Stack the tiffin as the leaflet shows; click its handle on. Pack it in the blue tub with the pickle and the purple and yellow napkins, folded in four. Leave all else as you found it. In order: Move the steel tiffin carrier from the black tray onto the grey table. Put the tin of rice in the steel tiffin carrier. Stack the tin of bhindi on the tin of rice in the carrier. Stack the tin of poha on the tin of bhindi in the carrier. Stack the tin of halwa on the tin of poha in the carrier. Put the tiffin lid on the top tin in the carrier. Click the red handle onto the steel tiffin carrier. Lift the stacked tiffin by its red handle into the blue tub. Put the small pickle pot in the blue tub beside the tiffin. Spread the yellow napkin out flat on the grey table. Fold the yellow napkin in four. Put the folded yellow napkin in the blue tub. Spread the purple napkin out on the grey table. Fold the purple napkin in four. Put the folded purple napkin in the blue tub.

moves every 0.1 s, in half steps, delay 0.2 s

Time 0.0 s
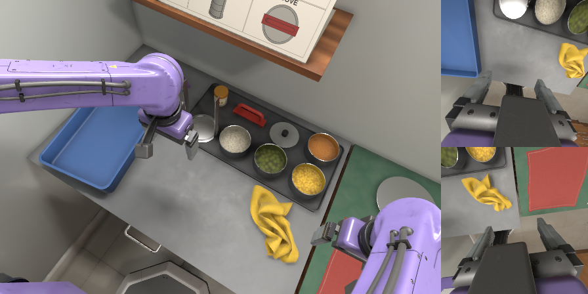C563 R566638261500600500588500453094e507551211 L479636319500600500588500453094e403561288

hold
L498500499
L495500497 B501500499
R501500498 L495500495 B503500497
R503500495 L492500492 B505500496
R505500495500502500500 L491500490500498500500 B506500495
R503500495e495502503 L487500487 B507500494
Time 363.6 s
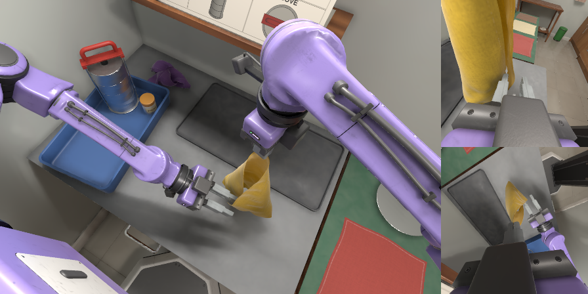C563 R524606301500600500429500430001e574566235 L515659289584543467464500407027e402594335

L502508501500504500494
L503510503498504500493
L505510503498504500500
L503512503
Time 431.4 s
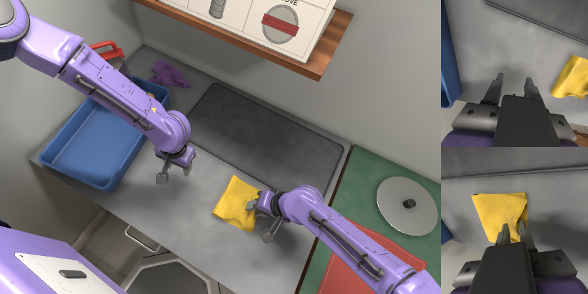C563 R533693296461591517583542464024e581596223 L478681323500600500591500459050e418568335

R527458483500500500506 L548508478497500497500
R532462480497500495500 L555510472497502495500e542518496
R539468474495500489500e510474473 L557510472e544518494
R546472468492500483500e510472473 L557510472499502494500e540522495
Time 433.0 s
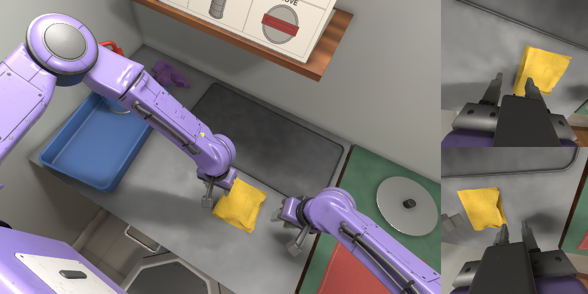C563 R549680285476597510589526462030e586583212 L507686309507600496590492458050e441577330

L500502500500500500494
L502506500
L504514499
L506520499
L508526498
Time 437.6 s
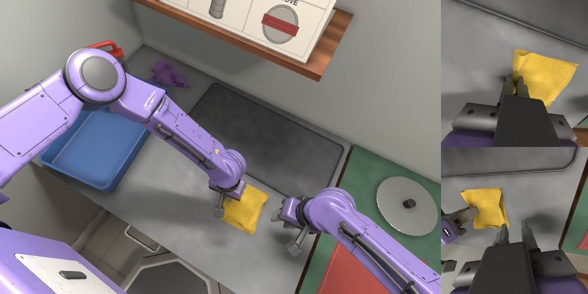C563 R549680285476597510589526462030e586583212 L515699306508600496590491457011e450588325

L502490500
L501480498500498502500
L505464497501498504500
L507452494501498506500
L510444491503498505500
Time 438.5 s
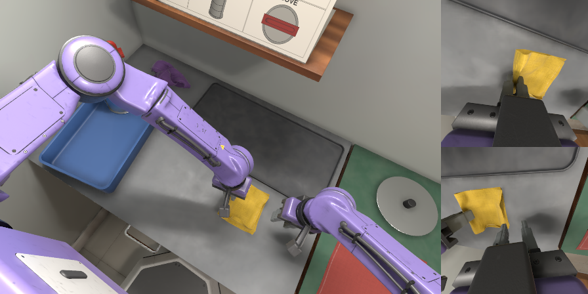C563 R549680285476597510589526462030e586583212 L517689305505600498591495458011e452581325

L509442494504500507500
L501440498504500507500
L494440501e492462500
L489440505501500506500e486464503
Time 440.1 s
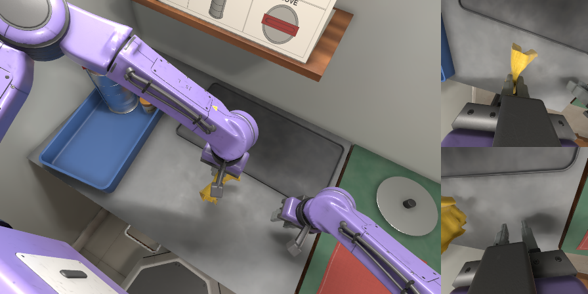C563 R549680285476597510589526462030e586583212 L506657311492600504590509458011e441559326

hold
hold
hold
hold
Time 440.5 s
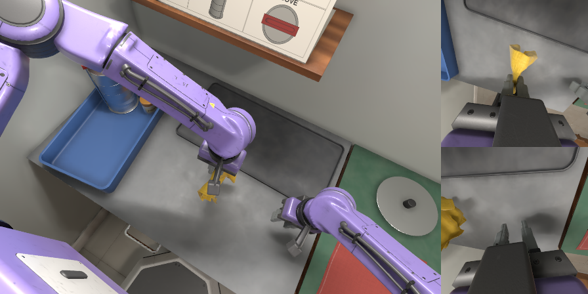C563 R549680285476597510589526462030e586583212 L505657311490599504590511458011e440558327

hold
hold
hold
hold
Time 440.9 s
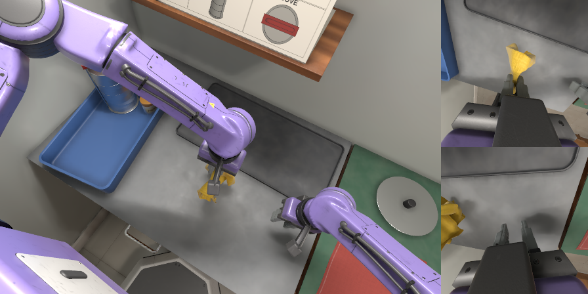C563 R549680285476597510589526462030e586583212 L504657312490599504590511458011e440558327

hold
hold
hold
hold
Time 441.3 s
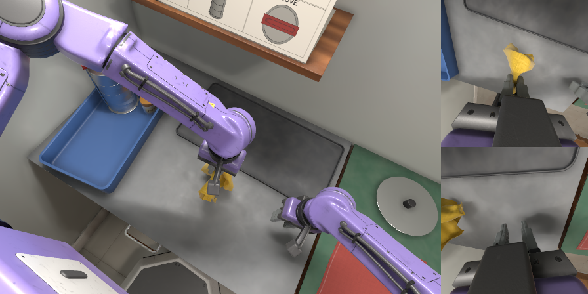C563 R549680285476597510589526462030e586583212 L505657312490599504590511458011e440558326

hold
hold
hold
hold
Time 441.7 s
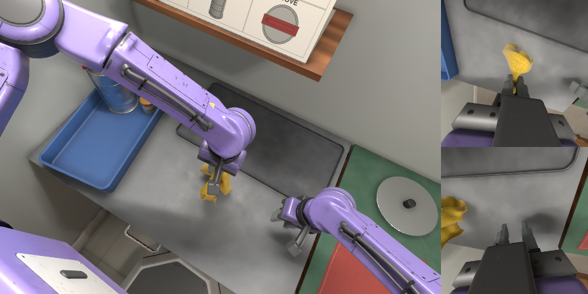C563 R549680285476597510589526462030e586583212 L505657312490599504590511458011e440558326

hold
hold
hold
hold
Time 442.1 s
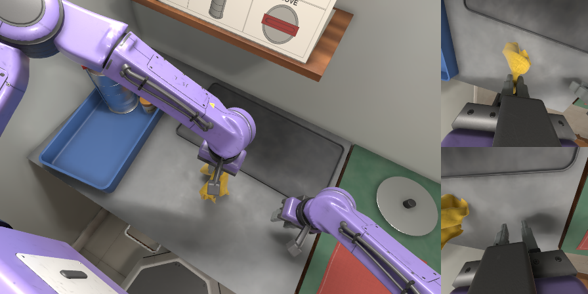C563 R549680285476597510589526462030e586583212 L505657312490599504590511458011e440558326

L483502508500500502500
L465504519503500503500
L442506532504500507500e464494513
L427508538504500509500e456494515
L416508543505498513500e450496516
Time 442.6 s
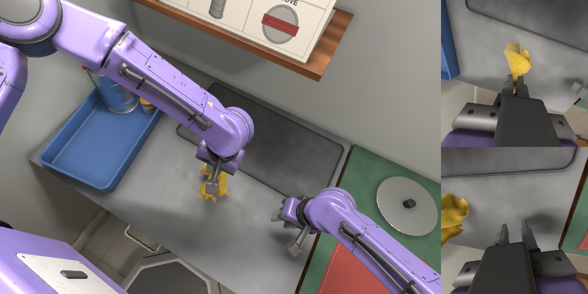C563 R549680285476597510589526462030e586583212 L503657313490599505590511458011e439558327

L414508545505500513500
L414508545505500513500
L416510545505500513500
L418512544505500511500e452496507
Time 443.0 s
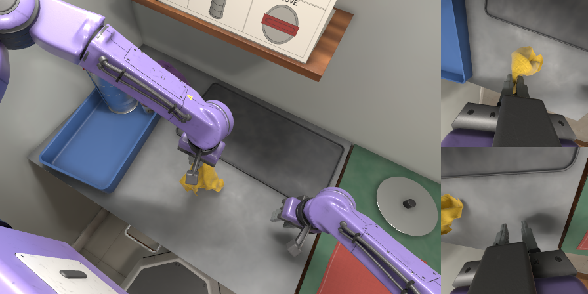C563 R549680285476597510589526462030e586583212 L492658318485599507590517459011e431557329

L421512541505500511500e452498507
L423514541505500511500e453504509
L425514540507500511500
L427516538506498509500
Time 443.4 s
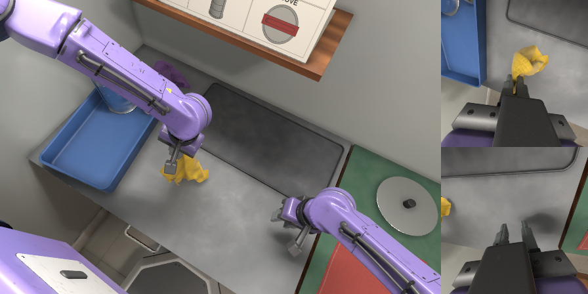C563 R549680285476597510589526462030e586583212 L478660326478597510588524459011e422556331

L429516538504500509500
L429516538504500509500e456508504
L431516537504500509500
L436516534
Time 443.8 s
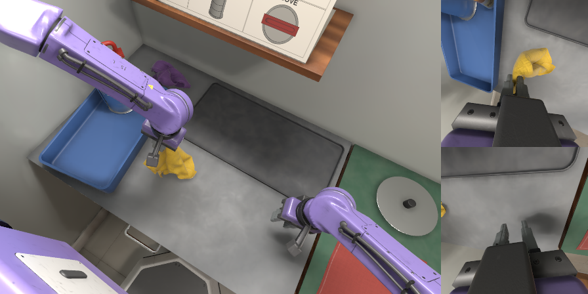C563 R549680285476597510589526462030e586583212 L465662332473596513587530460011e415556332

L441516530
L447516527501500504500
L449516527501500504500e461512501
L451516526e463514501
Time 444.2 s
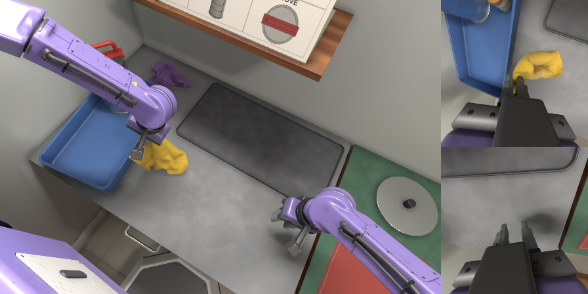C563 R549680285476597510589526462030e586583212 L453666339469594514586534461011e408557332

L451516526501500504500e461514499
L451516526
L449514527
L451514526502500501500
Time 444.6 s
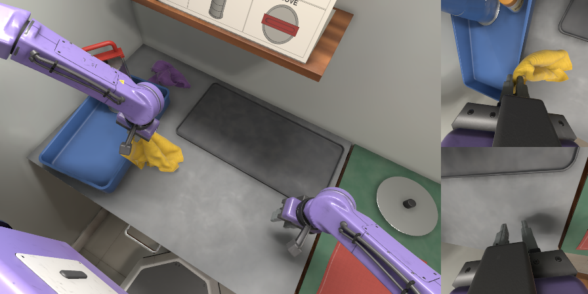C563 R549680285476597510589526462030e586583212 L445668343467593515585536461011e402559332

L453516526
L455516525e460516495
L457518525500500498500
L456518523
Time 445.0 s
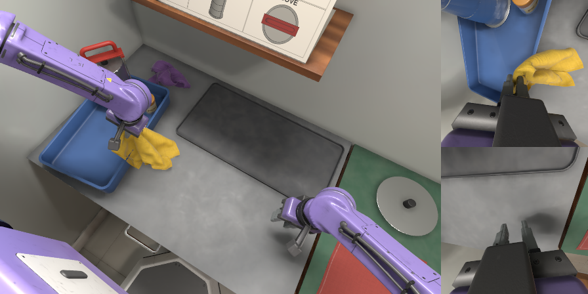C563 R549680285476597510589526462030e586583212 L437671348467593515585537461011e395561331

L456520523
L456518523500500498500
L458518522499500496500
L460518522499500496500
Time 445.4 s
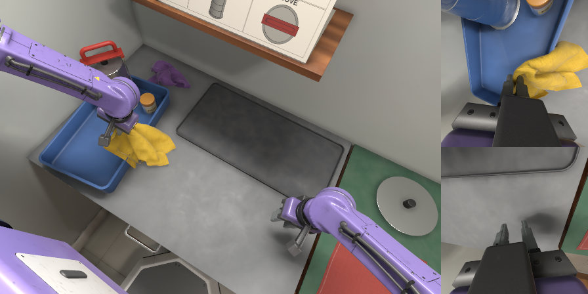C563 R549680285476597510589526462030e586583212 L429674352467593515585536461011e389564330

L463520519499500496500
L467522518499500496500e469522491
L471522515497500497500
L471524515497500497500
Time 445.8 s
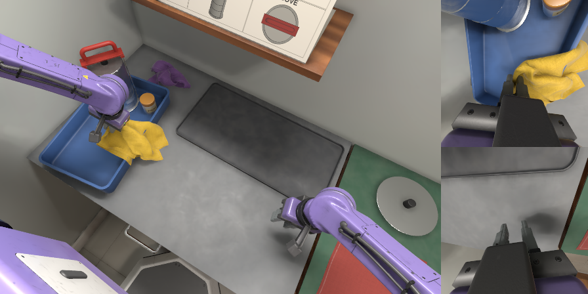C563 R549680285476597510589526462030e586583212 L422677355469594514586534461011e383566328

L471522515499500494500
L471524515499500494500
L473524515499500494500
L476526512499500494500
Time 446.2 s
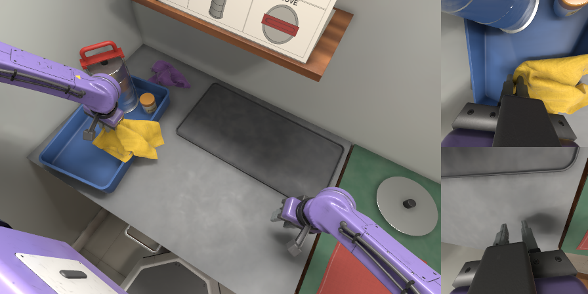C563 R549680285476597510589526462030e586583212 L418681358471595513586531460011e378570327

L480526509499500494500
L482526510499500494500
L482526510497500495500
L481528509497500495500
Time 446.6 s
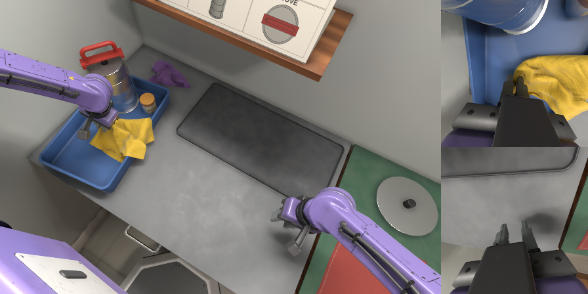C563 R549680285476597510589526462030e586583212 L413685360475596512587528460011e375572326

L483528508497500495500
L487528507499500494500
L489526507499500494500
L493522504499500494500
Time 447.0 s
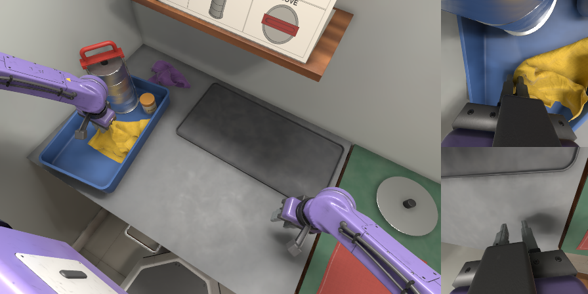C563 R549680285476597510589526462030e586583212 L410690362477597510588525460011e375574326

L495518503e496516499
Le493512498
L496506501500500498500
hold
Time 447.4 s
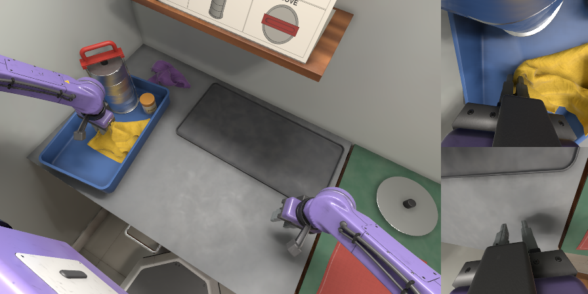C563 R549680285476597510589526462030e586583212 L409694363480598509589522459011e375576326

hold
hold
hold
L504492499500500502500
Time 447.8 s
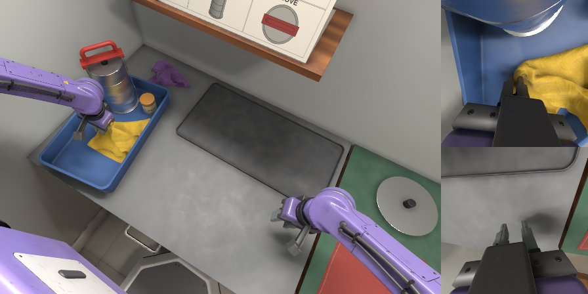C563 R549680285476597510589526462030e586583212 L408694363481598509589521459011e374578325

L505484497501500504500
L507476496501500506500
L509470494502500508500
L509468494502500510500
L511466493504500509500
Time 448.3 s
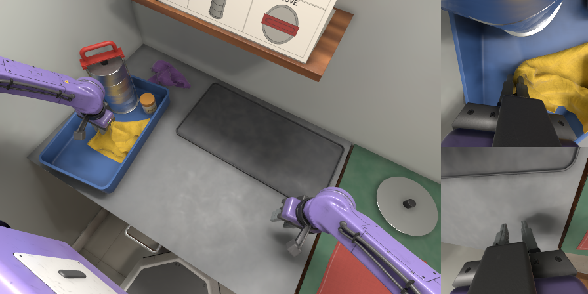C563 R549680285476597510589526462030e586583212 L409692363480597510589522459011e374577325

L510466491504500509500
L512466491504500509500
L514466490502500510500
L514468490502500510500
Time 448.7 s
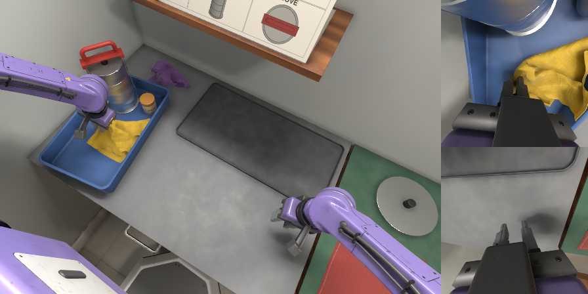C563 R549680285476597510589526462030e586583212 L411687361475596512587527460011e374574325

L516468490504500509500
L514468490504500509500
L516468490504500507500
L514468489502500508500
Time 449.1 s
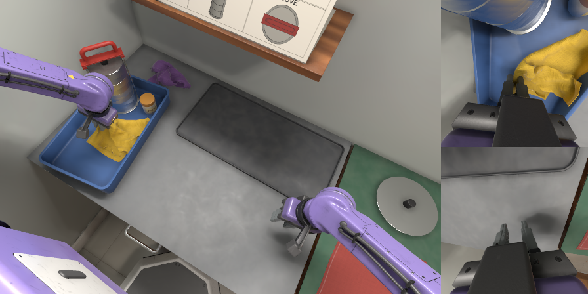C563 R549680285476597510589526462030e586583212 L413682360470594513586533460011e376571326

L516468488502500508500
L514470490504500507500
L515472492503500505500
L513478493
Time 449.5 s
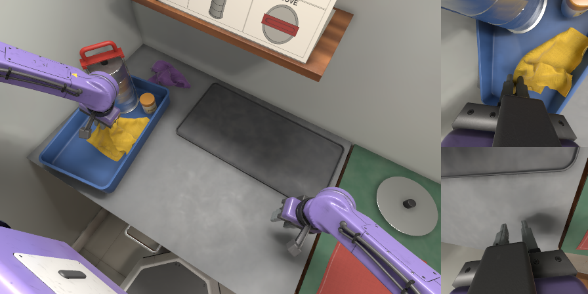C563 R549680285476597510589526462030e586583212 L415677358467593515584537461011e378567327

L507484496501498504500
L503492497
hold
L500500500500500500500
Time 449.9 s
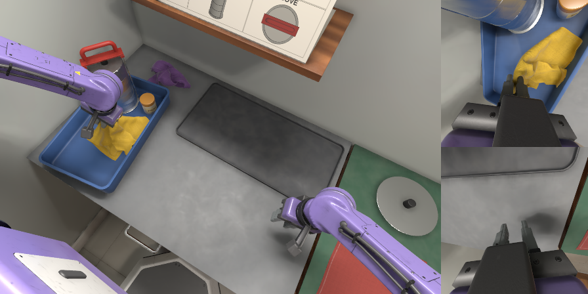C563 R549680285476597510589526462030e586583212 L418672357464592517583540462011e380565327

hold
hold
L501492498
L501484498e492498494
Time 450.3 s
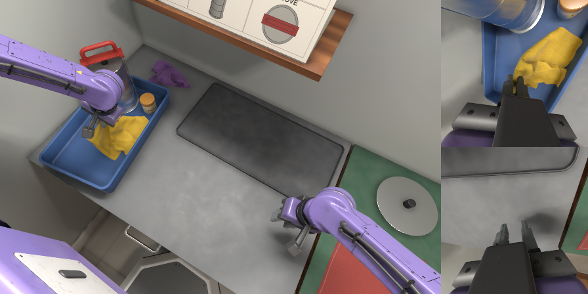C563 R549680285476597510589526462030e586583212 L418672357463591516583541462011e381564327

L503472495502500501500e489492490
L501466496503500503500e489492490
L501460494
L501460494501502504500
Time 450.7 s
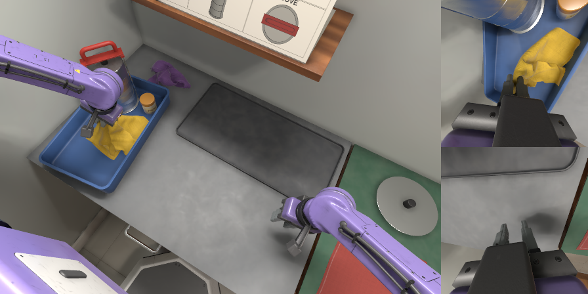C563 R549680285476597510589526462030e586583212 L418670357463591517583541462011e380564326

L501460494501502504500
L501460496501500504500
L499458496503500505500
L499458496
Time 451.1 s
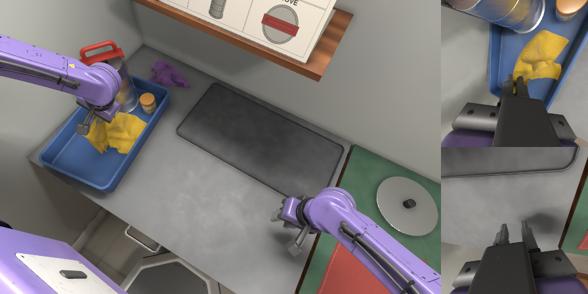C563 R549680285476597510589526462030e586583212 L418664356462591518582542462011e377561324

L499458496501500504500e491484488
L497460497501500504500
L497466497
L497472497501500504500
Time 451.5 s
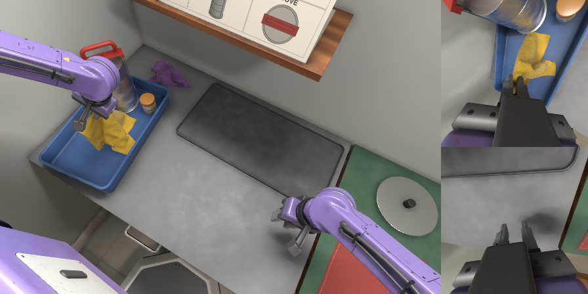C563 R549680285476597510589526462030e586583212 L418656355460589520581545462011e376558322

L500482498
L500490500
hold
hold
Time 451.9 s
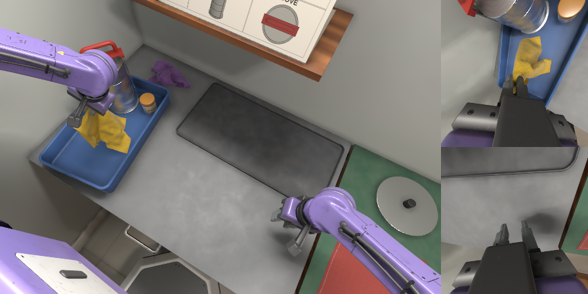C563 R549680285476597510589526462030e586583212 L418651354458589520580546462011e375556321

hold
hold
hold
hold
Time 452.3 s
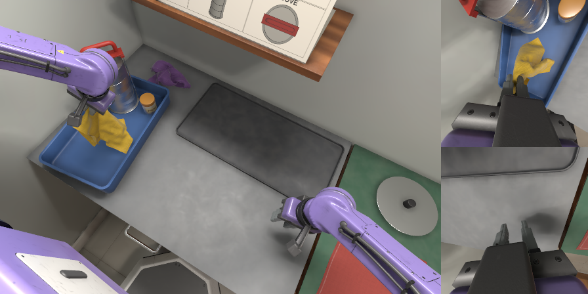C563 R549680285476597510589526462030e586583212 L418651355458588520580547463011e376555321

hold
R500500500502498500540 L503488497
R498498499506494499500 L509474494500498498500
R495498497508488498500 L518452490499498496500e495482487
R495496497509484496500 L525438486e492476483
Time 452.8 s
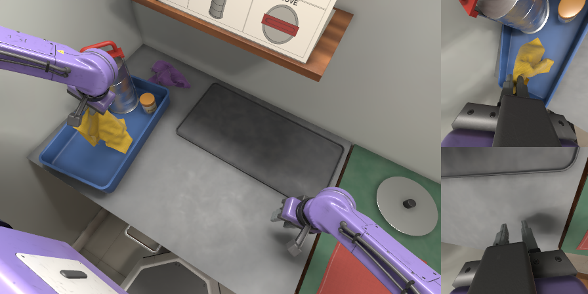C563 R549680285476597510589526462030e586583212 L418651355458588520580547463011e376555321

R495496497511482495500 L533434482497500495500e503472485
R495496497513482495500 L540442478497500495500e510468489
R493496498513480495500 L553458473496500493500e522470497
R493496498511480495500 L564474466496498491500
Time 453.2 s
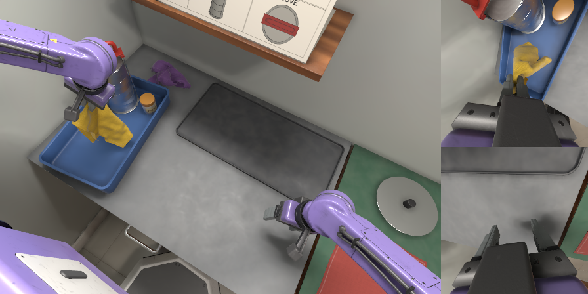C563 R548680285477597512592526469070e586583210 L421643353459589519581545463011e375552318

R495496497511480495500 L571486462493498489500
R495496497511482495500 L575492462493500487500
R495496497511482495500 L575492462493500487500e544484512
R493496498513480495500 L577492461495500487500e544486512
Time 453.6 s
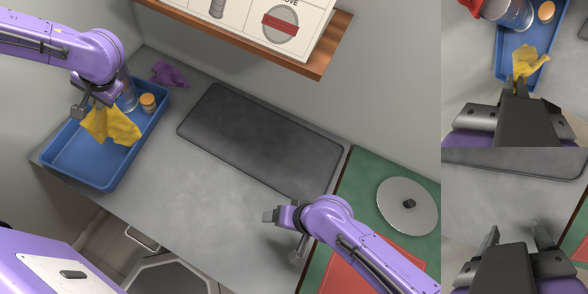C563 R547679284478596517595525483070e586584208 L431636348464592517583540462011e380546318

R493496498513480495500 L577494461495500487500e544488512
R493496498511480495500 L577498459495500489500e548490513
R493496498511482495500 L577504459495500489500
R493496498511482495500 L575508460495500489500
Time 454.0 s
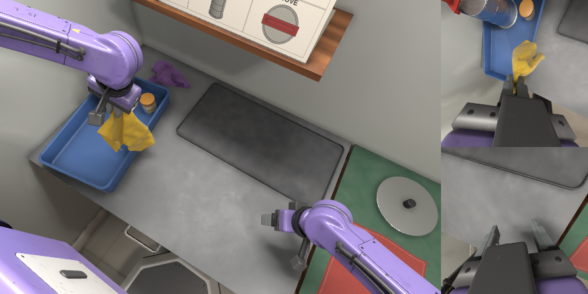C563 R546679284479595522597523496070e587584205 L444635341470594514586533461011e388543320

R495496497513480495500 L575512460495500487500
R493496496511480495500 L575512460495500487500e552500512
R493496496511480495500 L577512459495500487500e554502512
R493496496511480495500 L577512459495500489500e554504512
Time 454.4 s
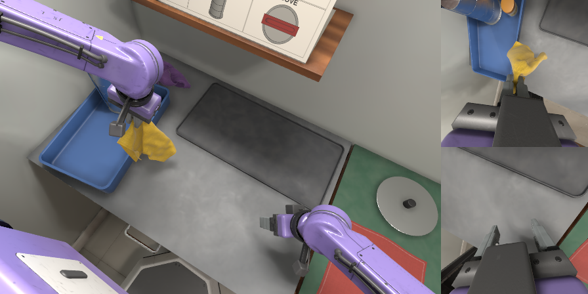C563 R545678283479594526598520508070e587584203 L456636335475596512588527460011e397542322

R493496498513482495500 L575512462495500489500
R495494497513482495500 L575510462495500489500
R493494498511482495500 L575510462495500489500
R493494498511480495500 L575512460495500489500e555510505
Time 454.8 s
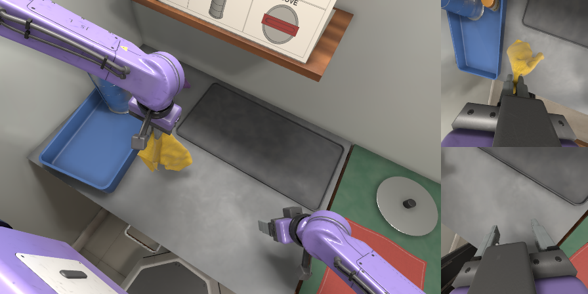C563 R544677283479593529597517519070e587584201 L467638329481598509589522460011e407542324

R493496498511480495500 L575516460495500489500
R493496498511480495500 L573520460495500489500
R493498498510484498500 L573522462495500489500
R495498497508488498500 L571522462495500489500e558518501
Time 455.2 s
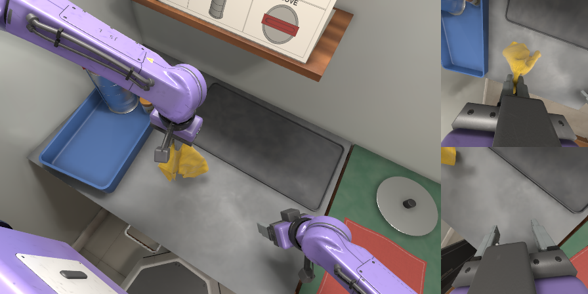C563 R543676282478592533594511531070e587585198 L481640321487599507590515459011e417543325

R498498499506492499500 L562518467e549516501
L547514474496500493500
L529510485
hold
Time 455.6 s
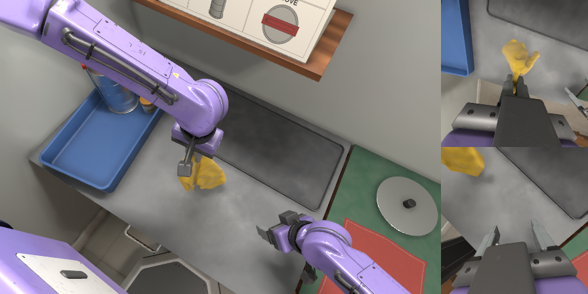C563 R542676282476590536591508539070e587585197 L493643315492600504591509459011e426545325

hold
hold
hold
hold
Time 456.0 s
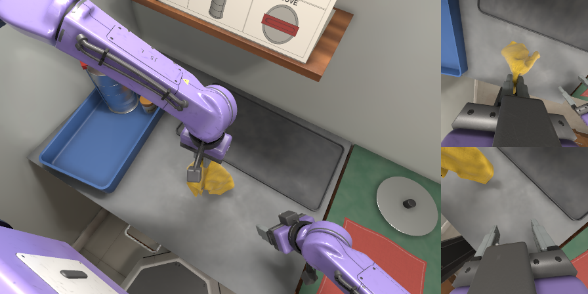C563 R542676282476590536591508540070e587585196 L497645313494600503591507459011e429546325

hold
hold
hold
hold
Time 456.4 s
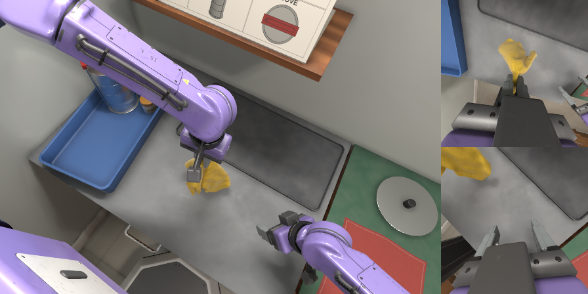C563 R542676282476590536591508540070e587585196 L497645313494600503591507459011e429546325

hold
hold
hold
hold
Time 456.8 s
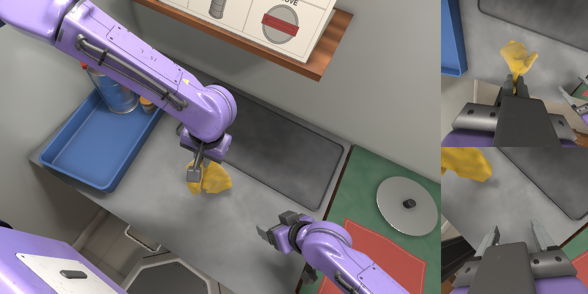C563 R542676282476590536591508540070e587585196 L497645313494600503591507459011e429546325

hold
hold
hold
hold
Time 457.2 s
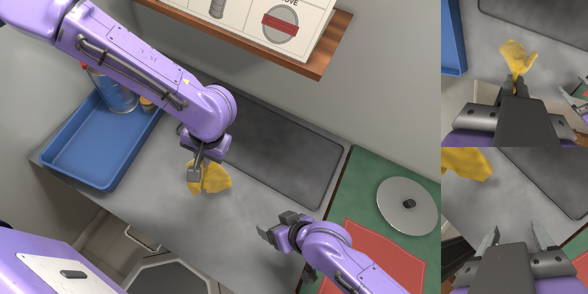C563 R542676282476590536591508540070e587585196 L497645313494600503591507459011e429546325

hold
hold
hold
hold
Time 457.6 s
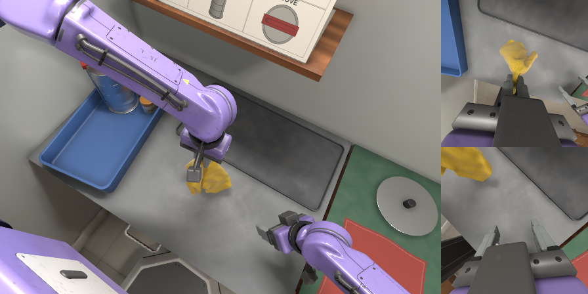C563 R542676282476590536591508540070e587585196 L497645313494600503591507459011e429546325

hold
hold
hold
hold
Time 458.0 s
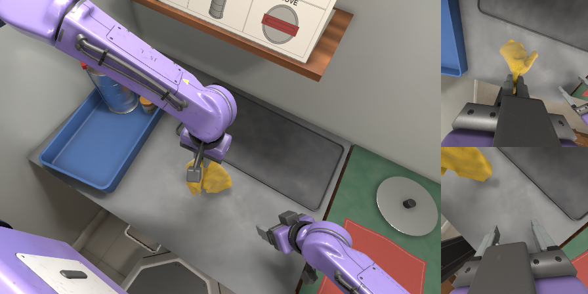C563 R542676282476590536591508540070e587585196 L497645313494600503591507459011e429546325

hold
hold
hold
R500500498500502500493
